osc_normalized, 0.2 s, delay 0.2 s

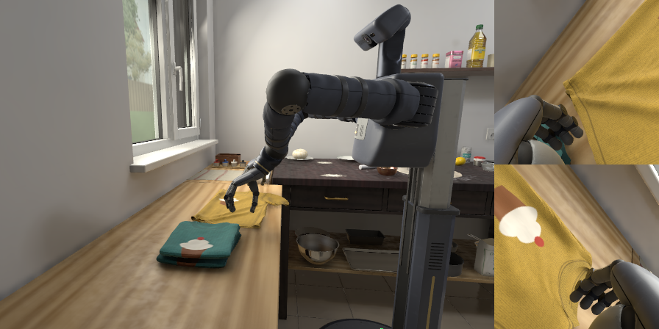R 500 -247 909, 1 -20 -98, 100 0 1, 46, tips 15 16 124, 21 77 125, 4 77 125, -12 78 121, -28 80 109. L 505 119 910, 1 21 -98, -100 0 -1, 46, tips 15 -16 124, 21 -78 126, 4 -77 125, -12 -78 122, -28 -80 109. Base. Camera 378 980 1206, 13 -98 -17, -99 -13 0

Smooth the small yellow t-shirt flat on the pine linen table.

[-0.004, 0.014, -0.081, 0.002, -0.021, 0.001, 0.04, 0.000, 0.000, 0.000, 0.000, 0.000, 0.000, 0.000, 0.000, 0.000, 0.000, 0.000, 0.000, 0.000, 0.000, 0.000, -0.003, -0.003, -0.078, 0.004, -0.020, 0.000, 0.03, 0.000, 0.000, 0.000, 0.000, 0.000, 0.000, 0.000, 0.000, 0.000, 0.000, 0.000, 0.000, 0.000, 0.000, 0.000, 0.000, 0.000, 0.000]
